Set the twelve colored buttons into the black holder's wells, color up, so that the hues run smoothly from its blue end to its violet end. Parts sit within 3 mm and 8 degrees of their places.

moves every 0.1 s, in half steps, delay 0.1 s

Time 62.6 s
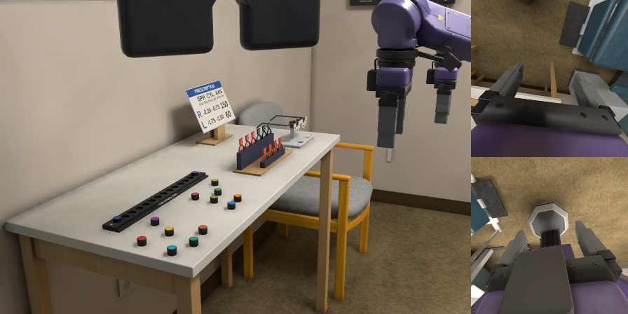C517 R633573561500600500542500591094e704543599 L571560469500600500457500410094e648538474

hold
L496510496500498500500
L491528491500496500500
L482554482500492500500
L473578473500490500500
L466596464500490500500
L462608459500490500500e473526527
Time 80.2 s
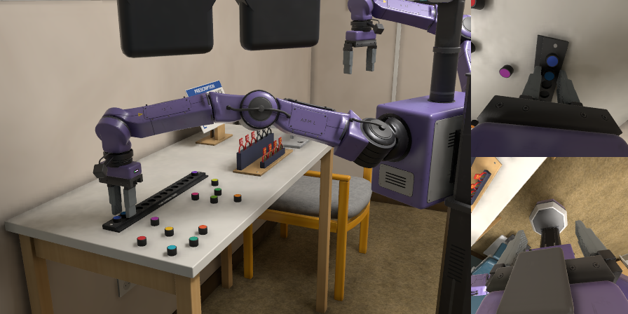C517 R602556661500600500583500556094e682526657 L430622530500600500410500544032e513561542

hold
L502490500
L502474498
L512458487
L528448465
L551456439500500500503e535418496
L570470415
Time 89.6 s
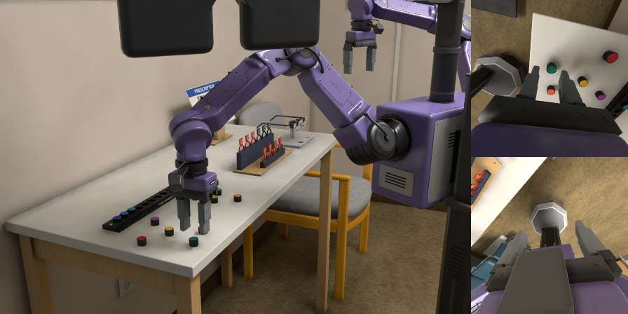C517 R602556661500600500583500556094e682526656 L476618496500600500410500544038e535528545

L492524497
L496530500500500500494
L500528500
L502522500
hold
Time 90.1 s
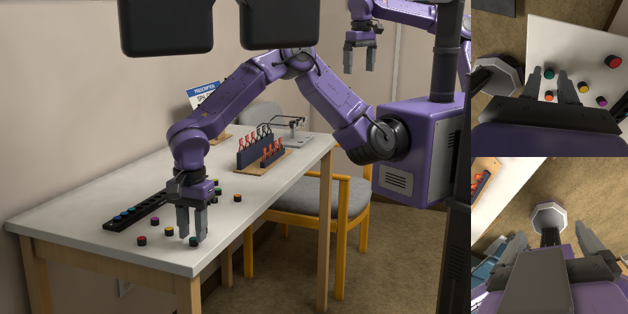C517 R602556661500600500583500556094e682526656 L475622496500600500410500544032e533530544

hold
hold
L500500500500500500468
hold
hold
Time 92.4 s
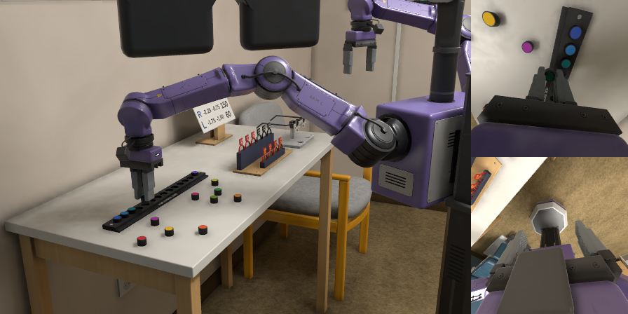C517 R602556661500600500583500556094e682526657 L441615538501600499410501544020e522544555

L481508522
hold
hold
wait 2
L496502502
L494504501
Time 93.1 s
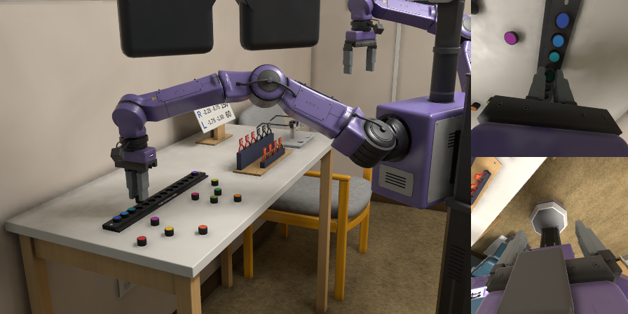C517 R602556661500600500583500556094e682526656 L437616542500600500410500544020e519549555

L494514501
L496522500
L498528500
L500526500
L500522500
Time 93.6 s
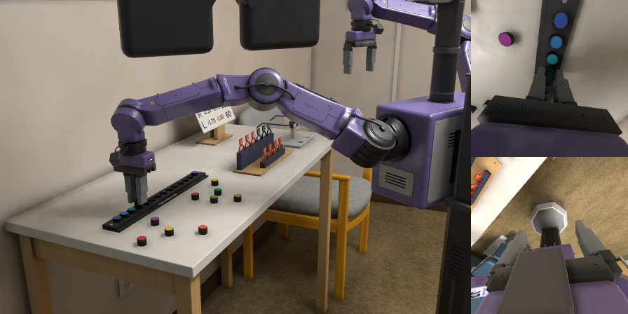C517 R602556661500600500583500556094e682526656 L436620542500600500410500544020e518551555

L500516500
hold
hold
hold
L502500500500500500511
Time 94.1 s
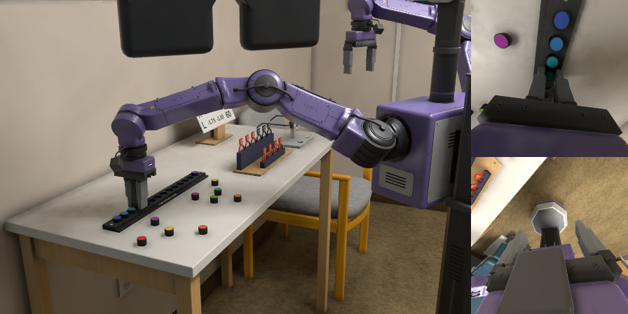C517 R602556661500600500583500556094e682526656 L436622542500600500410500544020e518552555

hold
hold
hold
L500496500
L500482500
L506464503500500500503
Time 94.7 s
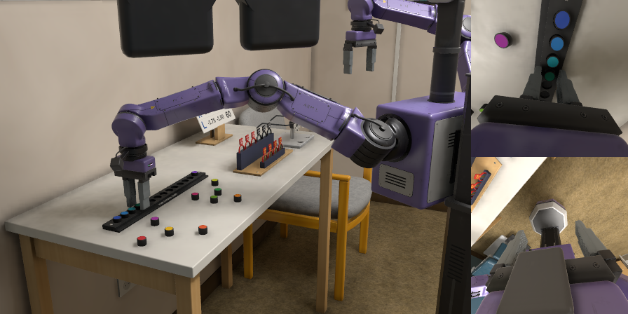C517 R602556661500600500583500556094e682526656 L437622542500600500410500544031e518552555

L528450517
L555446532
L587458550e573416563
L610474561e590414575
L623490566e600422580
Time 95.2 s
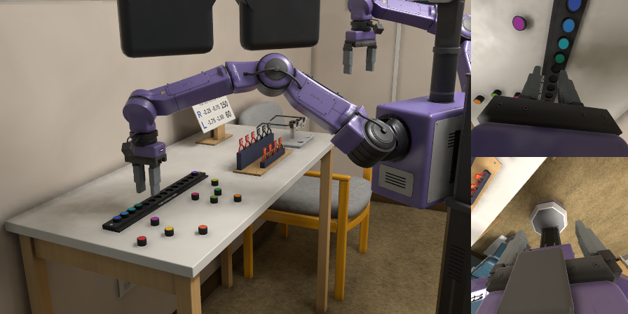C517 R602556661500600500583500556094e682526656 L445614548500600500410500544034e524543559

L627498569500500500504e604432574
L629504569e605444566
L627510571e606454560
L625516569e601466554
L617520566e595474547
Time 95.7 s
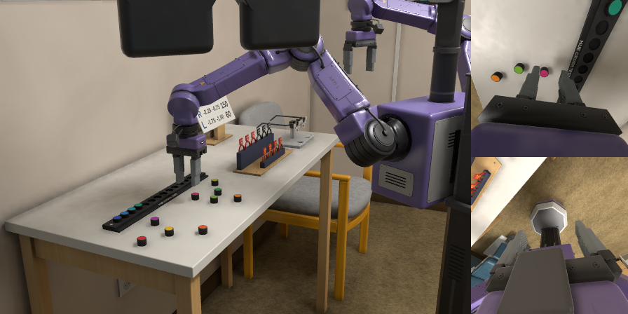C517 R602556661500600500583500556094e682526656 L472614563499600500410499544038e549527577

L600522556e580484537
L580520543
L551516528
hold
hold
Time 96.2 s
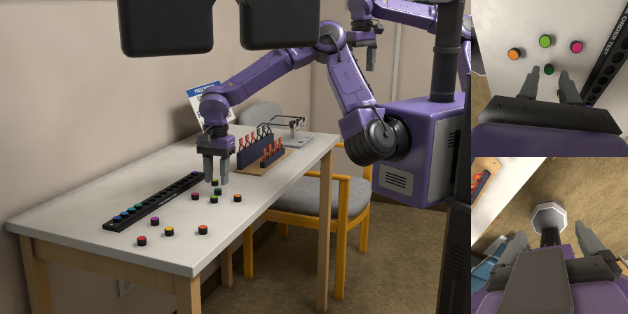C517 R602556661500600500583500556094e682526656 L487617571499600500410499544038e561525582

L502500500500500498500
hold
hold
L500500500
L498508500
L496524500
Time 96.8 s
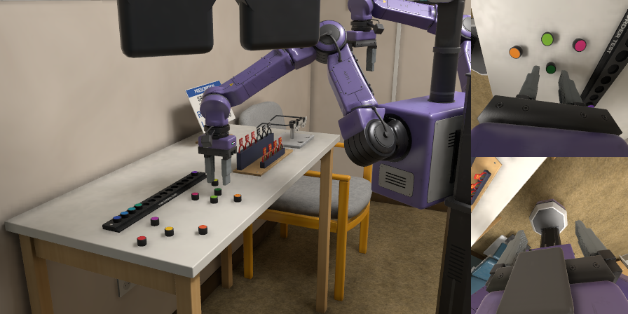C517 R602556661500600500583500556094e682526656 L487618571500600500410500544038e561525582

L494534497500500500494
L496534498
L498526500
hold
hold
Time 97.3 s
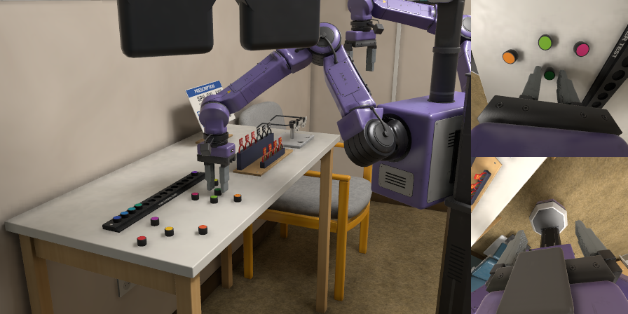C517 R602556661500600500583500556094e682526657 L486623571500600500410500544032e558526582

L500500500
L500500498500500500468
hold
hold
L500500500
hold
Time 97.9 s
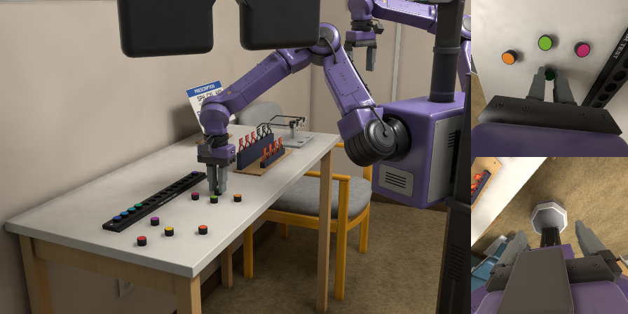C517 R602556661500600500583500556094e682526656 L486623571500600500410500544020e558526582

hold
L500482500
L496464498e512494499
L481444492
L462436482
L431448468
L407466453e426514463
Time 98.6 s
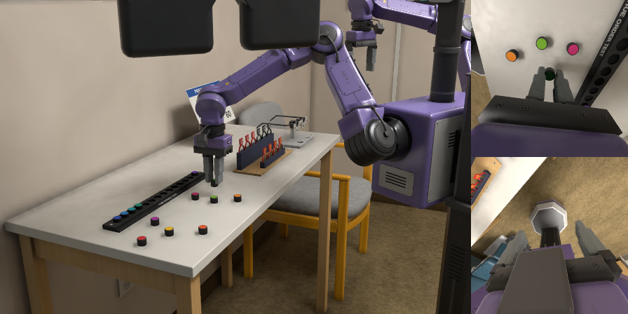C517 R602556661500600500583500556094e682526657 L482614569500600500410500544020e557525580

L388486445e406528461
L382496442e398540456
L380502442e399548452
L382508442e399556446
L386514443e404562445
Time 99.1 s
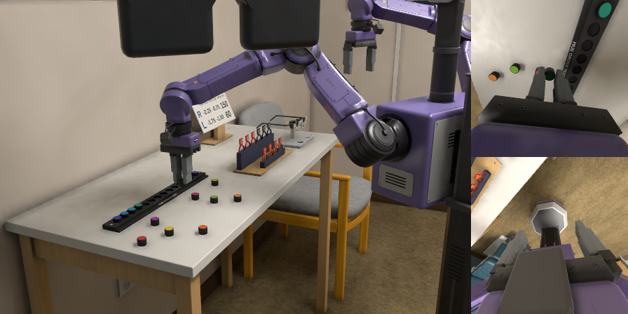C517 R602556661500600500583500556094e682526657 L461612559501600500410501544020e542530573

L391520445e410568443
L407520453
L425518465
L454512479
hold
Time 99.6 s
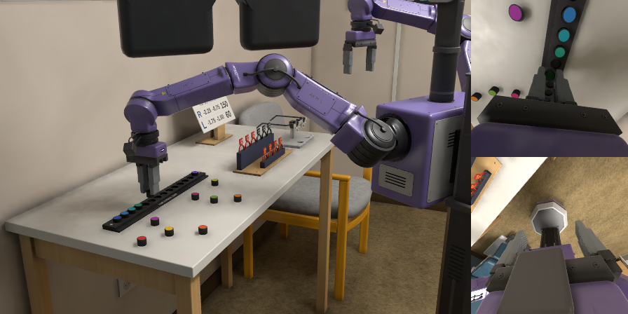C517 R602556661500600500583500556094e682526657 L442616549501600500410501544020e524543562

hold
hold
hold
hold
L496502502
L496504504
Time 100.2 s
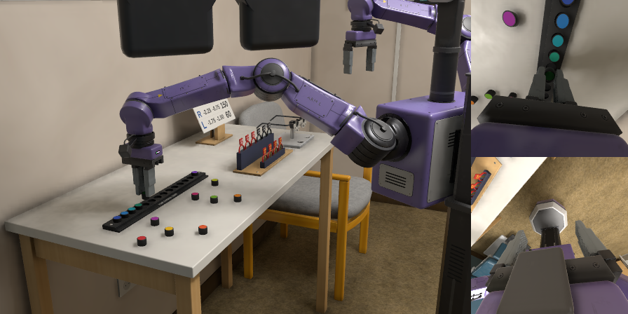C517 R602556661500600500583500556094e682526657 L441616549500600500410500544020e522546560

L496514504
L498522502
L498528500
L500526500
L500520500
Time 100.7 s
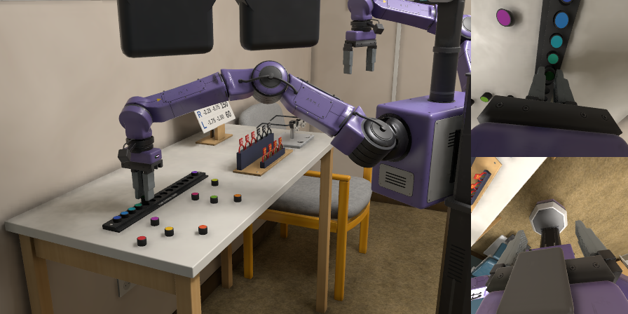C517 R602556661500600500583500556094e682526657 L440620549500600500410500544020e521547560

L500514500
L500508500
hold
L500502500
hold
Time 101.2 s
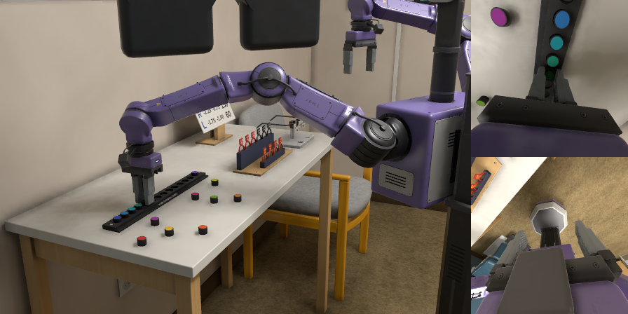C517 R602556661500600500583500556094e682526657 L440622549500600500410500544020e521548560

hold
L500500500500500500511
hold
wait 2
L502490500
L504472500
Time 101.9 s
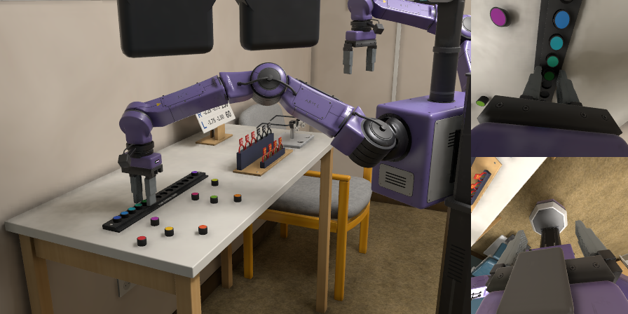C517 R602556661500600500583500556094e682526657 L440622549500600500410500544031e521548560

L520458504
L547450509500500500503e543446525
L583458515500500500504e570426542
L612470521e590418555
L630486523500500500503e602420556
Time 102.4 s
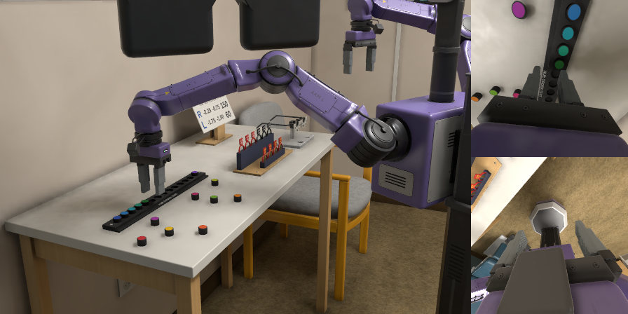C517 R602556661500600500583500556094e682526657 L450615551500600500410500544035e530538565

L638498524e607428552
L638506524e605440548
L634514523e600452542
L621518520e589464534
L601520518
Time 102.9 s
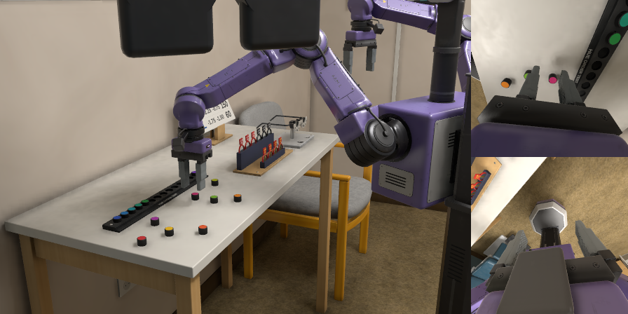C517 R602556661500600500583500556094e682526656 L474615555499600500410499544038e547527573

L571516512
L542510507
hold
hold
hold
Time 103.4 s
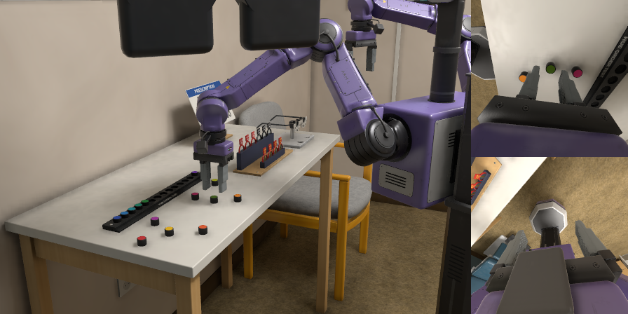C517 R602556661500600500583500556094e682526657 L485617557500600500410500544038e557523577

hold
L496518500
L494532497500500500494
L494538497
L496532500
L498518500
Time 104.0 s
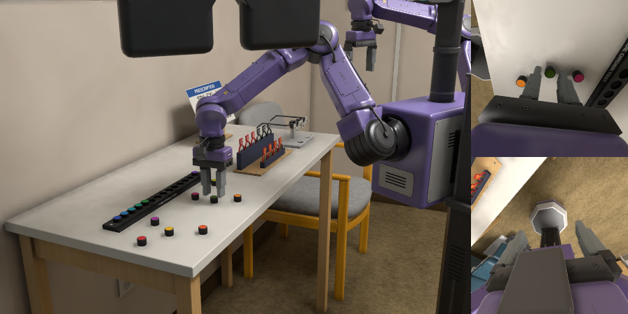C517 R602556661500600500583500556094e682526657 L484622557500600500410500544032e554525576

hold
L500502500
L500500500500500500468
hold
L500500500
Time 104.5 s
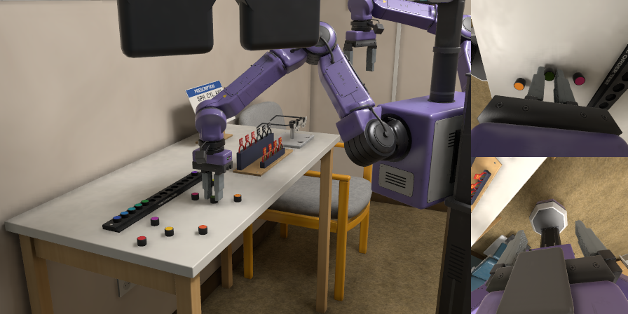C517 R602556661500600500583500556094e682526657 L484623557500600500410500544020e553525576

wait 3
L500484500
L496466500e512496503
L478446499
L456438499
L422448497
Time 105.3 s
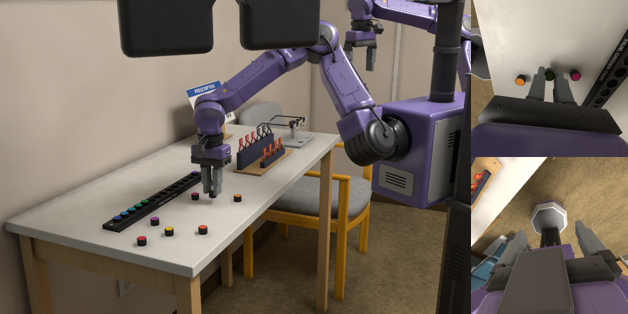C517 R602556661500600500583500556094e682526657 L483618557500600500410500544020e555525577

L396468494
L376488492e407544471
L370502491e399558468
L372510493e399568466
L380516494e406572463
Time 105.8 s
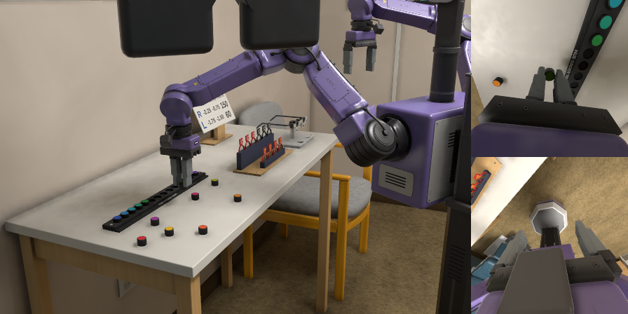C517 R602556661500600500583500556094e682526657 L462613556501600500410501544020e541530571

L398518494
L420518495
L450512496
hold
L492502501
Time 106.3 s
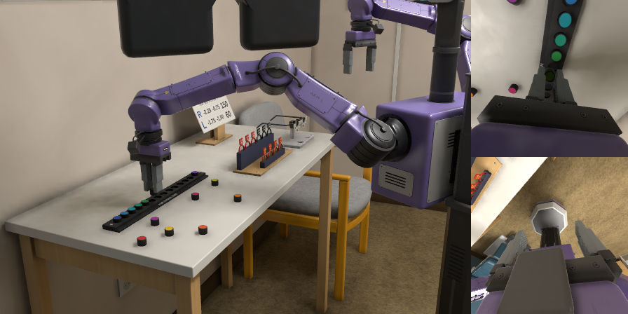C517 R602556661500600500583500556094e682526657 L444616555500600500410500544020e525543564

hold
hold
L500500500
L498500500
L496502502
L494508501
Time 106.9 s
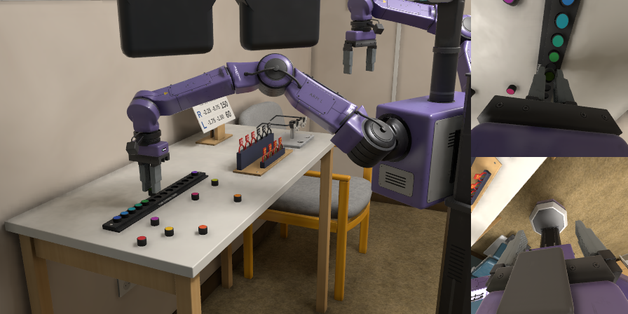C517 R602556661500600500583500556094e682526657 L443616555500600500410500544020e525543564

L496520502
L498526502
L500528500
L500524500
L500518500
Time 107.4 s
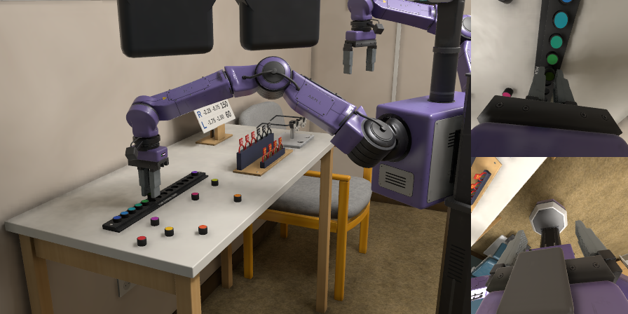C517 R602556661500600500583500556094e682526657 L443621555500600500410500544020e524545564

L500512500
hold
hold
hold
L500500500500500500511
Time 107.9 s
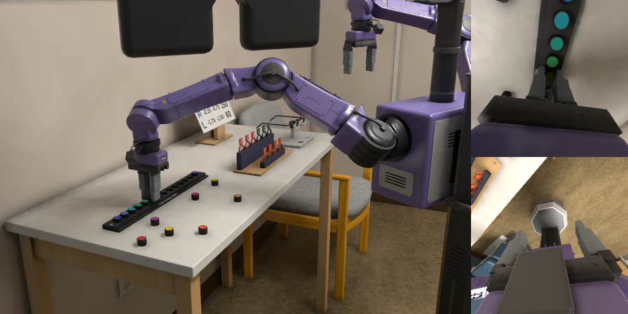C517 R602556661500600500583500556094e682526657 L443622555500600500410500544020e523546564

hold
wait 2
L502496500
L502482500
L506466505500500500503
L522452519
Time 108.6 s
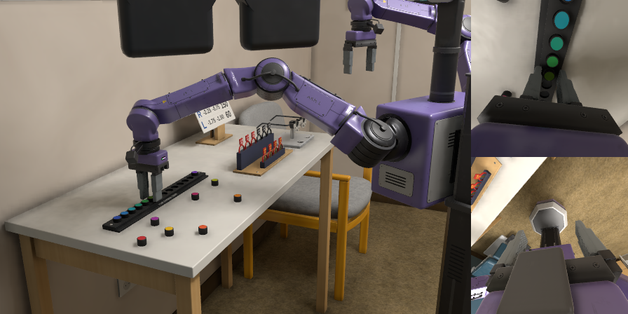C517 R602556661500600500583500556094e682526657 L443622555500600500410500544031e523546564

L544448537e545456531
L572460559e567446552
L590476575e579446563
L599490586e587450564
L603498588500500498504e589458563
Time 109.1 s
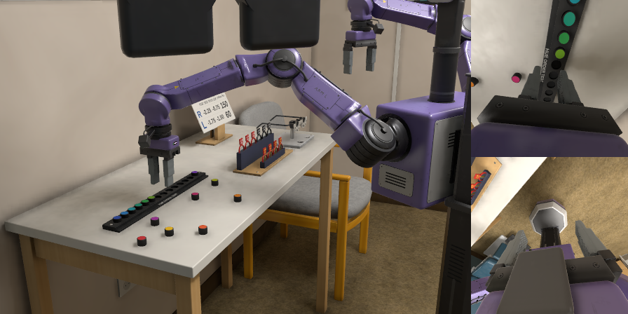C517 R602556661500600500583500556094e682526656 L454613564500600500410500544034e536535573

L605504588
L605508586
L603514584
L596518579e581488546
L583522568
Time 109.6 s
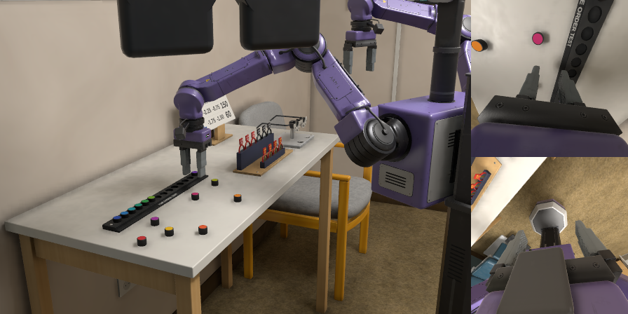C517 R602556661500600500583500556094e682526657 L472614580500600500410500544038e551530582

L564520556
L540514535
hold
hold
hold
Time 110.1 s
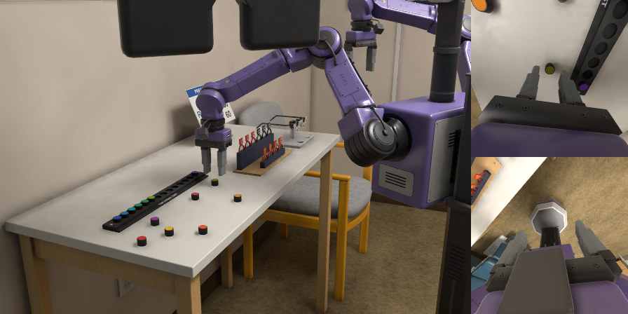C517 R602556661500600500583500556094e682526657 L484617590500600500410500544038e561529587

hold
hold
L498514498
L496530498500500500494
L496536498
L498532498
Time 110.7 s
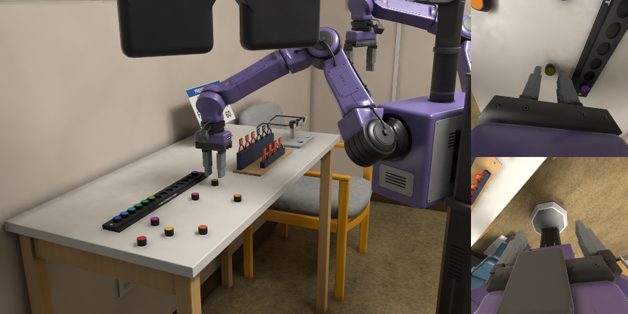C517 R602556661500600500583500556094e682526657 L484620590500600500410500544032e560530588

hold
hold
L500502500
L500500500500500500468
hold
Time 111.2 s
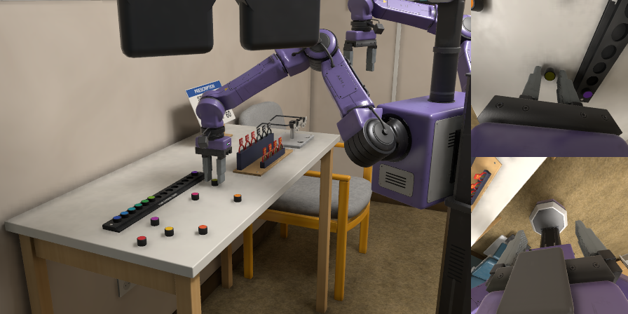C517 R602556661500600500583500556094e682526657 L484623590500600500410500544031e558531588

L500500500
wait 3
L500482500
L496462498
L478442483e500488486
L456436465
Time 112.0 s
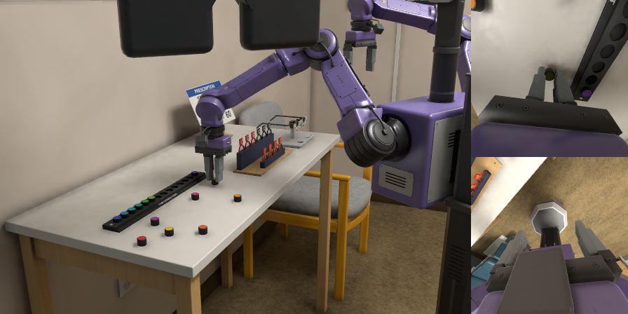C517 R602556661500600500583500556094e682526657 L483620590500600500410500544020e559529587

L426450441
L402470424
L389490413e405526453
L384502408e399538450
L387510411
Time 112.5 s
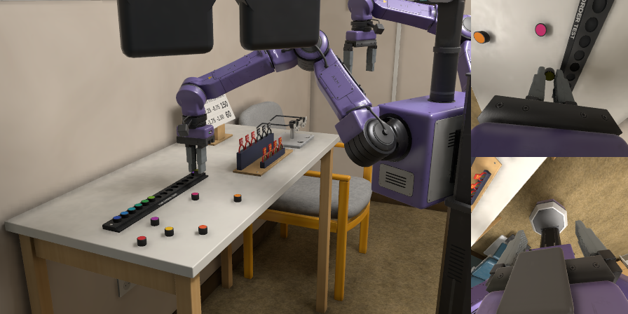C517 R602556661500600500583500556094e682526657 L467612578501600500410501544020e544532578

L393516415
L408520427
L426520441
L454514465
L478508483
